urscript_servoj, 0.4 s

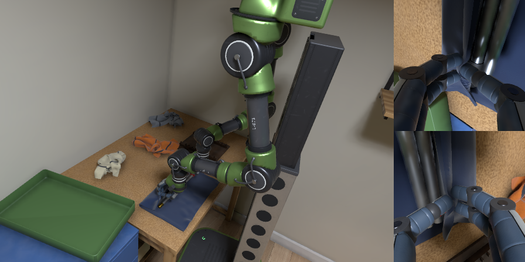R joints -52 -18 96 5 -81 59, 301 -35 58, 56 -8 -82, 81 -12 57, 0, tips 0 -16 143, 12 -1 145, -12 -1 145. L joints -13 -27 102 0 -80 5, 329 171 57, 56 -7 -82, -82 11 -57, 0, tips 0 9 145, 12 -5 147, -12 -4 147. Torso joints 816. Base. Camera -36 956 939, 25 -81 -52, -92 -37 13
servoj([-0.9051, -0.3148, 1.6766, 0.0837, -1.4054, 1.0293]) # right
rq_move(255) # right
set_thumb([0.000, -0.016, 0.143]) # right
set_index([0.012, -0.001, 0.145]) # right
set_middle([-0.012, -0.001, 0.145]) # right
servoj([-0.2249, -0.4687, 1.7773, 0.0047, -1.4021, 0.0876]) # left
rq_move(255) # left
set_thumb([0.000, 0.009, 0.145]) # left
set_index([0.012, -0.005, 0.147]) # left
set_middle([-0.012, -0.004, 0.147]) # left
set_torso([0.816])
set_base([0.000, 0.000, 0.0000])

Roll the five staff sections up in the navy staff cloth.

servoj([-0.9208, -0.3181, 1.6743, 0.0770, -1.3984, 1.0456]) # right
set_thumb([0.000, 0.000, 0.136]) # right
set_index([0.012, -0.012, 0.139]) # right
set_middle([-0.012, -0.013, 0.138]) # right
servoj([-0.2213, -0.4773, 1.7785, 0.0074, -1.3902, 0.0830]) # left
set_thumb([0.000, -0.012, 0.134]) # left
set_index([0.012, 0.013, 0.138]) # left
set_middle([-0.012, 0.013, 0.137]) # left
